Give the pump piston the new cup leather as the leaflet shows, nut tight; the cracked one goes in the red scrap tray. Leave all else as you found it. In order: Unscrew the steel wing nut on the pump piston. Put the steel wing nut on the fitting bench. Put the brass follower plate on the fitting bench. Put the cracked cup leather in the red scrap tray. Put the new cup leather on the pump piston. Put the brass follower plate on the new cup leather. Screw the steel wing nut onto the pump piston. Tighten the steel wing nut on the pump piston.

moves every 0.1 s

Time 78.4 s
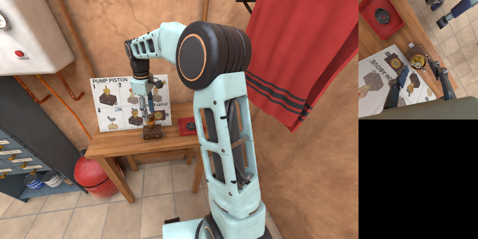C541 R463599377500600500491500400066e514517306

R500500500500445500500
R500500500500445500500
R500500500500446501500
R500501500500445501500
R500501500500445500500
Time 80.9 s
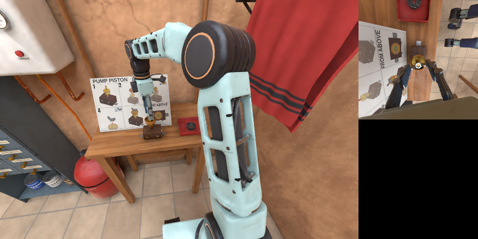C541 R463599377499600501534501406052e515518307

R499501500499555499500
R499501500499556499500
R499501500499555499500
R500501500499555500500
R500501500499556500500
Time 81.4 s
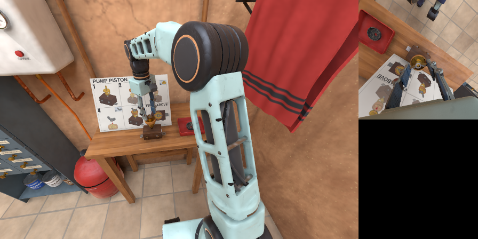C541 R463599377500600501445501416052e511517304

R500501500499556500500
R500501500499556500500
R500501500500555500500
R500501500500555500500
R500501500500555500500
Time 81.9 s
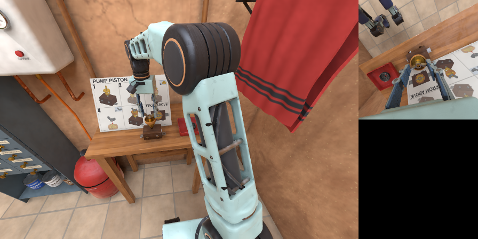C541 R463599377500600500401500515052e507517302

R500501500500555499500
R500501500500555499500
R500501500500555499500
R500501500500555499500
R500501500499555499500
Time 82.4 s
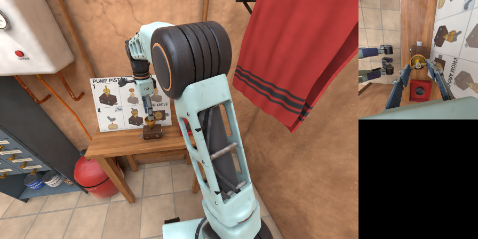C541 R463599377500600500463499593052e503517300

R500501500499555499500
R500501500499555499500
R500501500499555499500
R500501500499556499500
R500501500499552500500
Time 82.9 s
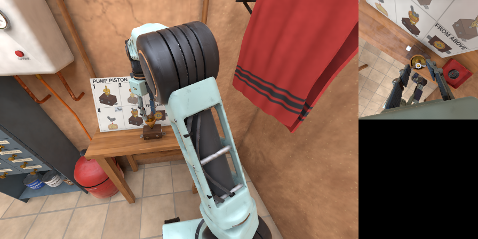C541 R463599377500600500561500579052e499518298

R500501500500537500500
R500501500500518500514
R500501500499507500500
hold
hold
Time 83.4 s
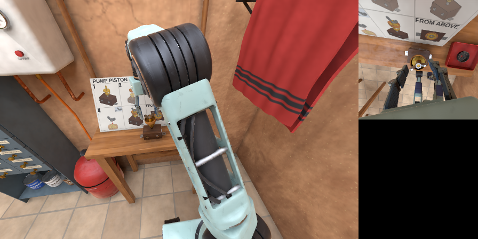C541 R463600377500600499585500552066e497518297

hold
hold
R500500500500477500500
R500500500500454501500
R500500500500445501500
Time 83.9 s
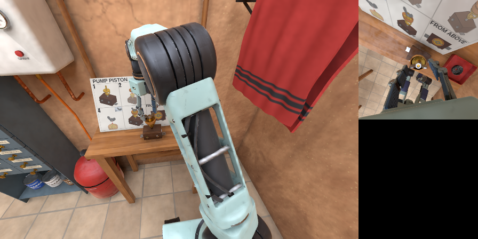C541 R463600377500600499555501584066e499518298

R501500500501445501500
R500499500500445501500
R500499500500444500500
R499500500500445500500
R499500500500445501500
